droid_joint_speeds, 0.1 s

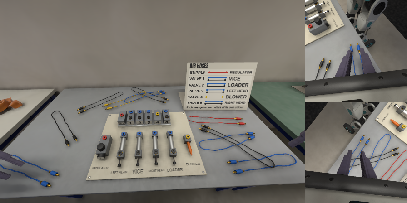R joints 49 103 -43 105 119 -102 68, 271 -462 196, -17 30 -94, 87 50 0, 27. L joints 32 105 -55 92 135 -89 53, 248 469 114, -19 -58 -79, -94 33 -2, 27. Torso joints 342. Base. Head -1 44. Camera 152 -1 515, 72 -1 -69, -1 -100 0

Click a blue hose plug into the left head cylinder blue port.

[0.00, -0.01, 0.00, 0.00, 0.00, 0.00, 0.00, 0.79, -0.16, -0.37, -0.28, -0.53, 0.22, -0.10, -0.30, 0.79, 0.000, 0.000, 0.000, 0.00, 0.00, 0.00]
